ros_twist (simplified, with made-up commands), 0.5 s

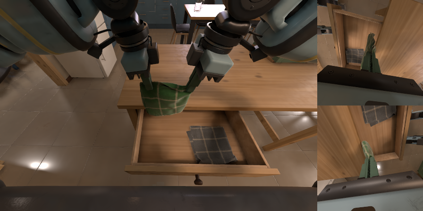R 465 -96 975, 6 17 -98, -100 1 -6, 3. L 473 30 974, 6 -17 -98, 100 -2 6, 3. Base. Head 0 52. Camera 222 0 1192, 62 0 -79, 0 -100 0

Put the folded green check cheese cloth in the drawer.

right_twist: {linear: {x: 0.000, y: 0.000, z: -0.091}, angular: {x: 0.00, y: 0.00, z: -0.02}}
right_gripper: {position: 0.001}
left_twist: {linear: {x: 0.000, y: 0.000, z: -0.091}, angular: {x: 0.00, y: 0.00, z: -0.02}}
left_gripper: {position: 0.000}
cmd_vel: {linear: {x: 0.000, y: 0.000}, angular: {z: 0.000}}
head: {pan: 0.00, tilt: 0.00}
